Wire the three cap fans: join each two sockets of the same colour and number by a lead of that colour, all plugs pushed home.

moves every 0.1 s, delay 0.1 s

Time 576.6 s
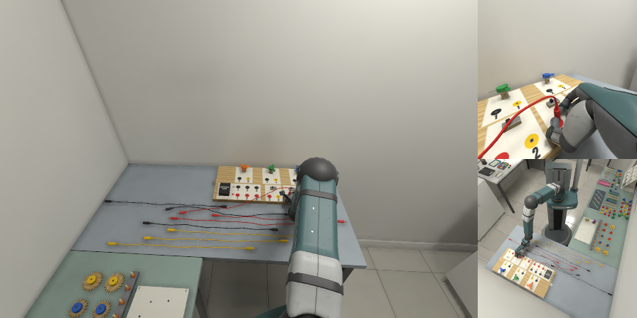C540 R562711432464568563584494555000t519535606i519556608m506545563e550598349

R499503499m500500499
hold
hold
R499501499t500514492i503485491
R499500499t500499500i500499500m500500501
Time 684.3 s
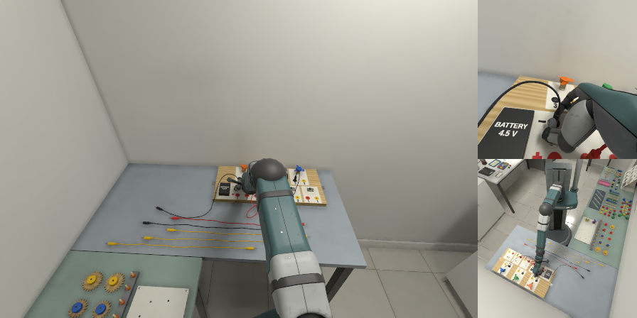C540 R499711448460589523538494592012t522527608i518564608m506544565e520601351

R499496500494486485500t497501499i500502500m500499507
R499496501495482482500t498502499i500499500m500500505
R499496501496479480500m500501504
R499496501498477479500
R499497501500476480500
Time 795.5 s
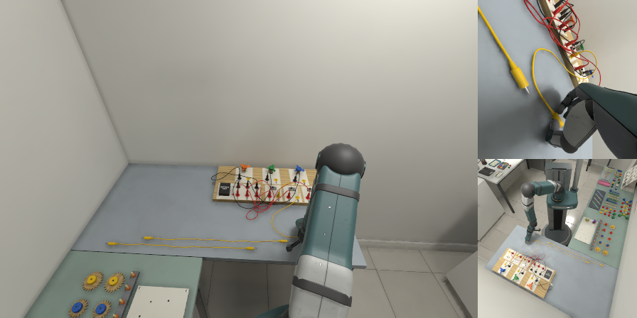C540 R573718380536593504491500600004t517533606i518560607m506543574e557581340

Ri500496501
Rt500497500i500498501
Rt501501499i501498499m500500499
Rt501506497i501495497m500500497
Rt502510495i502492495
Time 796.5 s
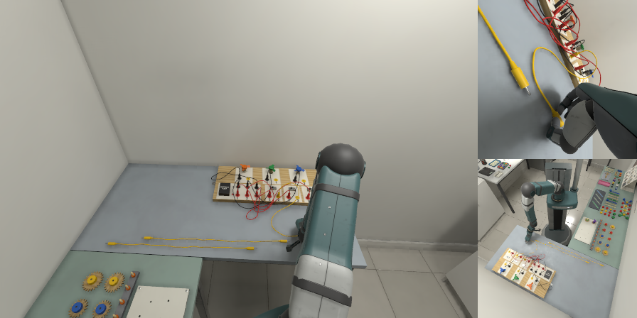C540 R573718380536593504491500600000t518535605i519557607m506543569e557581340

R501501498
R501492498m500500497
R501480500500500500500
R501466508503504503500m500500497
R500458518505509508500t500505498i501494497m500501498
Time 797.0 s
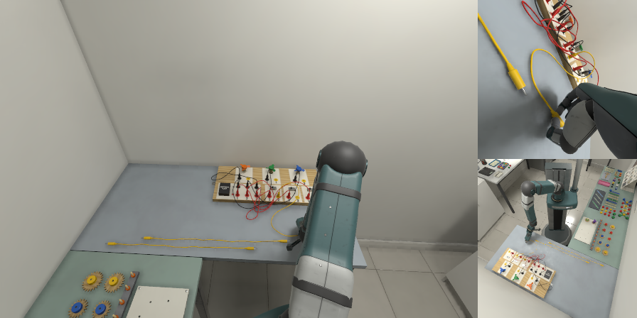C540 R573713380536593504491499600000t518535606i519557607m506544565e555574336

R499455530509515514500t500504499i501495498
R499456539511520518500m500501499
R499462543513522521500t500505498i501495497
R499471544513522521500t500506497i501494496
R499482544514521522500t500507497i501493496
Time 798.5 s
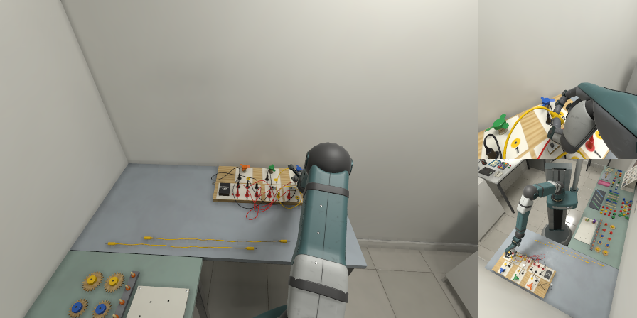C540 R573688447464570561586500551000t516536606i523556608m506545563e553589345

R535514540501504500500
R527520528
R517526516
R509527506
R505523501501501500500t503509496i498489492
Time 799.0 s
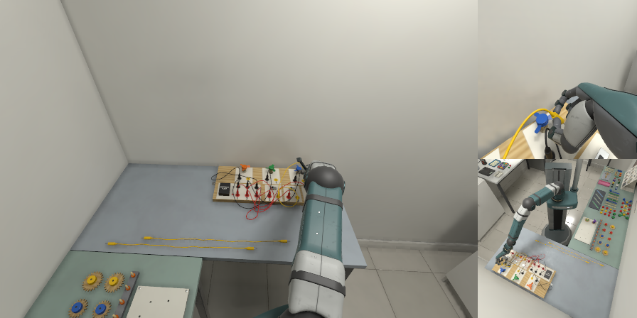C540 R585698463466569564589500546000t516536606i523556608m506545563e557610349

R502514499t504507497i498490493
Rt503504499i496493495
Rt503503499i495495496
R501500499i500495497
hold
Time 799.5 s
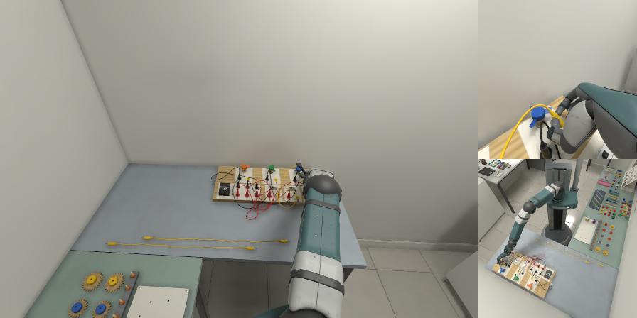C540 R586703463466569565589500546001t518535607i519556608m506545563e557614349

hold
hold
hold
hold
R500505501506501500500
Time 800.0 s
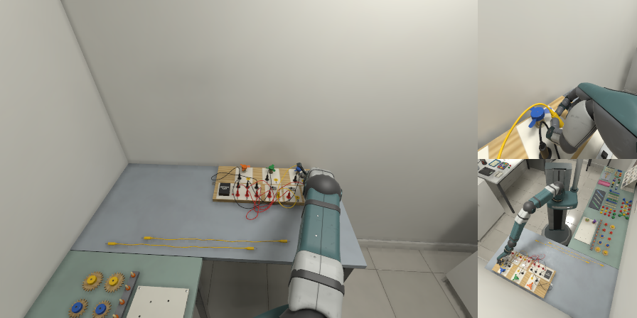C540 R586703463467569565589500546001t518535607i519556608m506545563e557614349

R501509502511503501500
R501511501509502501500t501506498
R500507500t501505498
R500505499
R500504499
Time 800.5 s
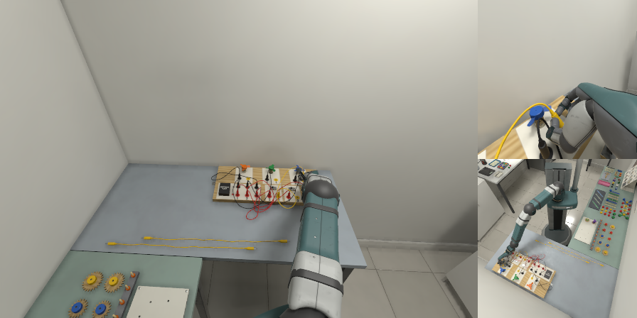C540 R586707464468561572590496543001t519535607i519556608m506545563e557619349

R501504498
R501503498
R501502498501500500500
R501502498t500507497i501494496
R501501496t500508496i501493495
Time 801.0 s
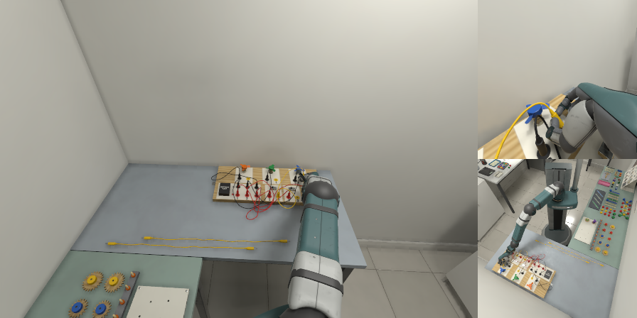C540 R587708463468561573590496543001t519535607i519556608m506545563e558620349

R502501494500500499500t500509496i502492495
R502501494499500498500t500510495i502491494
R502501494497499498500t500511495i502490494
R501501496491496495500
R501502497486493492500
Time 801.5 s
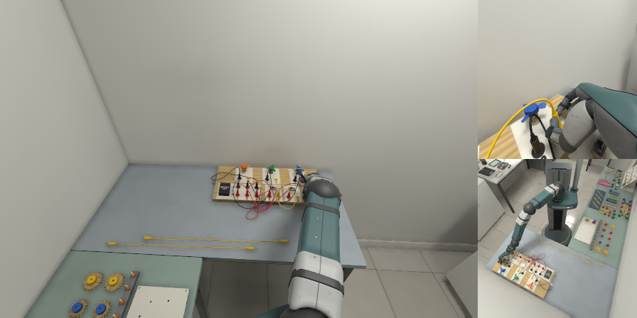C540 R588708461469564571590494544001t520534607i519556607m506545563e559617349

R500503499489494494500t499512494
R500503501
hold
hold
hold
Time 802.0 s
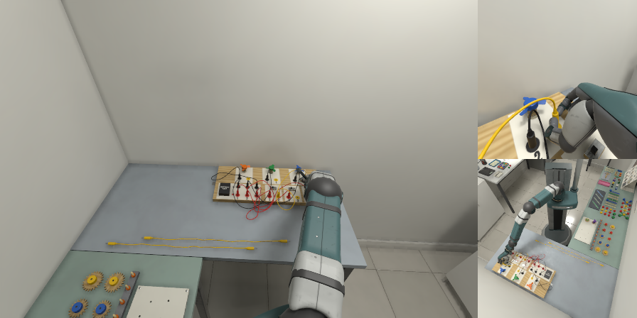C540 R588708460470574560586494550002t521534607i519556607m506545563e559616349

hold
R500503499
R500504499
R500505499
R500506499
Rt497512494
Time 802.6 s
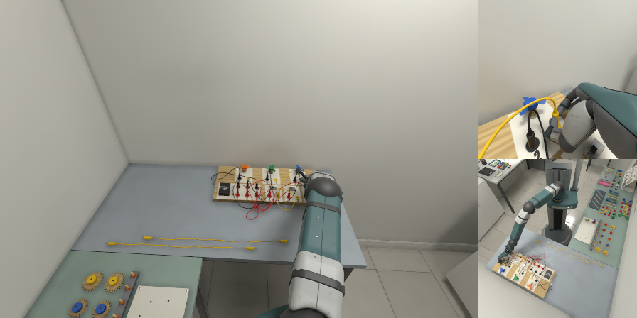C540 R588709460470574560586494550002t520534607i519556607m506545563e559616349

hold
hold
hold
R500501501t499515491i503487492m500500501
Rt500523485i504480486
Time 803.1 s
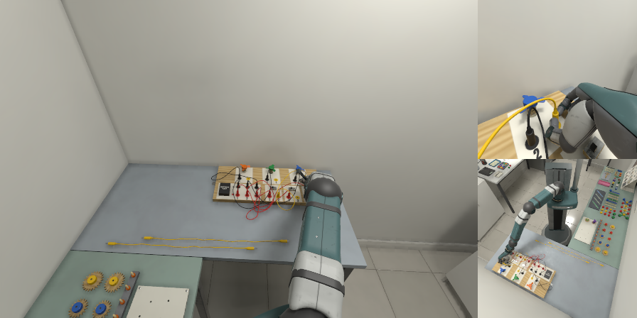C540 R588709460470574560586494550002t520534607i519556607m506545563e559616349

R501501501t501528480i506476481
R501502501t501528479i506476480
hold
R500503500m500500499
hold
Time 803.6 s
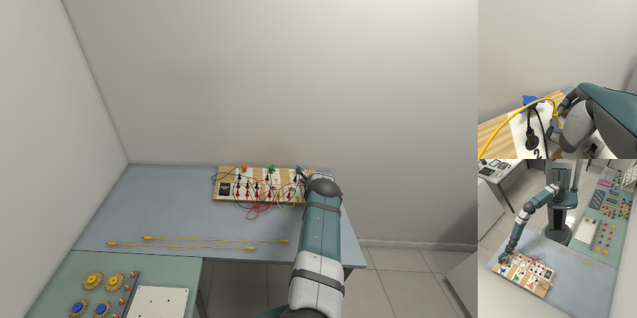C540 R589709460470574560586494550001t520534608i519556608m506545563e559617349

hold
R501502501
hold
R501503501
R501505501
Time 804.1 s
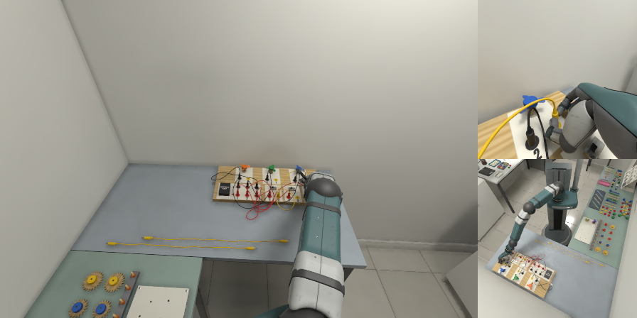C540 R589709460470574560586494550001t520534608i519556608m506545562e559617349

R500508501
R500510500
R500512500
R500514500
R500515500t502528478i506476481
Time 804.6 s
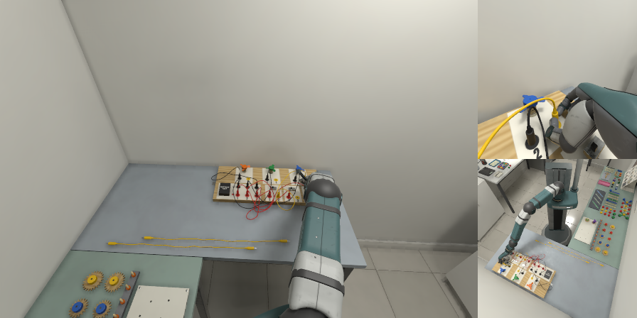C540 R589710461470574561586494550001t520534608i519556608m506545562e559618350

R500513501
hold
R500512501499500500500
hold
hold
R500505501
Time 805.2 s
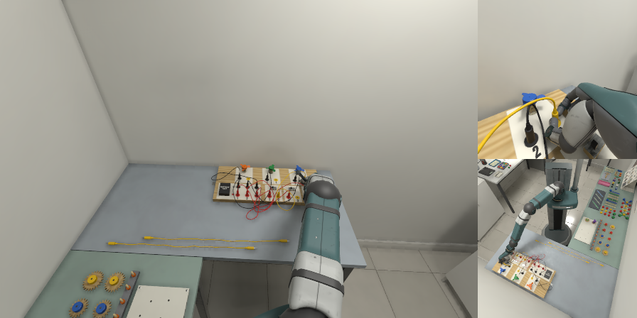C540 R589711461470574561586493551002t521534607i519556607m506545562e559619350

R501499501
R501498501
hold
hold
R500501502t500517490i503487492
R500503502t500500499i500499500
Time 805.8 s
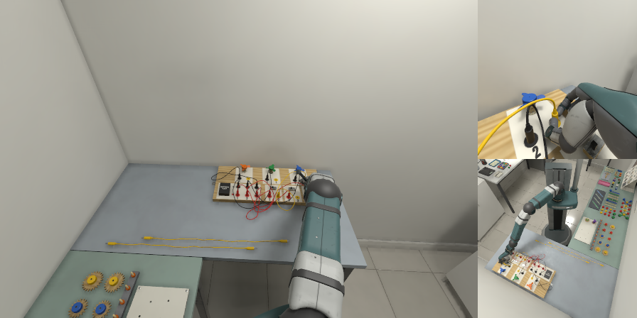C540 R589711460470574560586494551001t520534608i519555608m506545562e559618349

Rt500498500i500502500
R500502501t500496500i499505500
R500500501t499491500i499512500m500499503
R501497500t496480500i497523500m500499507
R503490494500501500500t495483502i497520503m500498507
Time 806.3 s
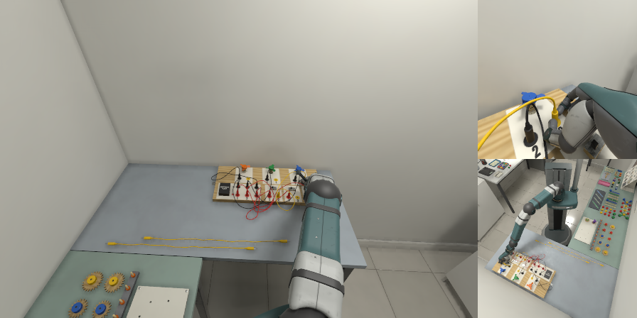C540 R589711460470574560586494551012t520527608i518563608m506544564e559618349

R505482487499501499500m500499507
R504475484496498496500t498497501m500500505
R501472486492493492500m500501504
R495471491487487487500
R489473495483481483500
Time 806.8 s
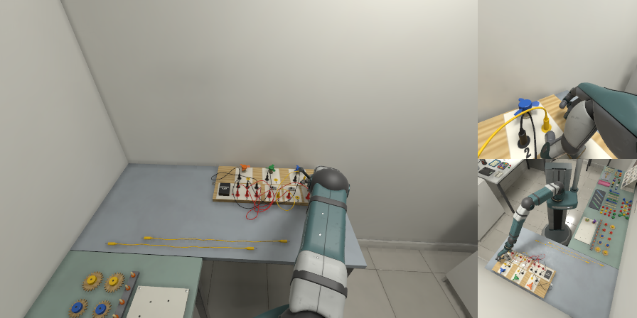C540 R590701453473581553583491556034t515513609i515580610m506543573e559601347

R486474498481478482500
R484475498482477482500
R477475495483477484500
R467478489486478487500
R452485481493485494500
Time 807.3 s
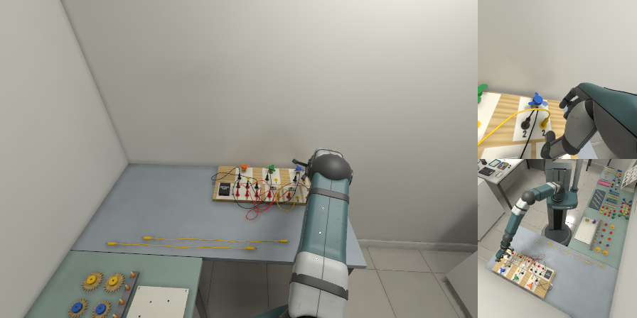C540 R582688449488598517551492586034t515513609i515580610m506544574e553588344

R440494474499493501500
R433499470503498506500
R432501469504499507500
R432502470504499508500
R432503470504499509500
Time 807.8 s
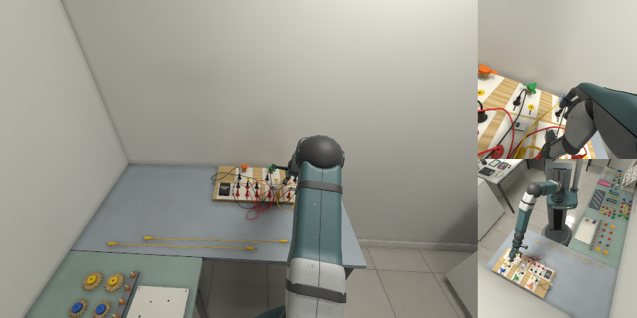C540 R551686435483597516541492591034t515513609i515580610m506544574e540572339

R431503470504498509500
R431502470504498509500
R431502470503497509500
R432502470503496510500
R432502470502496510500
